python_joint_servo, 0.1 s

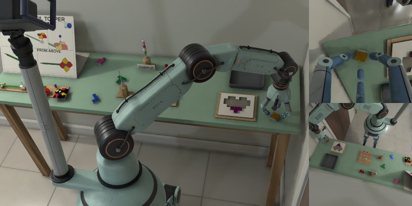R joints 57 49 62 11 62 -111, 333 -540 41, 1 0 -100, 65 76 0, 49, tips 0 -33 147, 28 16 146, -28 17 147. Torso joints 155. Base. Camera -732 -447 1239, 63 25 -73, 24 -96 -12
arm.servo_j([0.992, 0.861, 1.090, 0.191, 1.084, -1.938])
arm.gripper.move(0.049)
arm.move_thumb(0.000, -0.033, 0.147)
arm.move_index(0.028, 0.016, 0.146)
arm.move_middle(-0.028, 0.017, 0.147)
torso.move(0.155)
base.move(0.000, 0.000, 0.000)

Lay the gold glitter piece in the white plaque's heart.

arm.servo_j([0.987, 0.853, 1.118, 0.184, 1.060, -1.925])
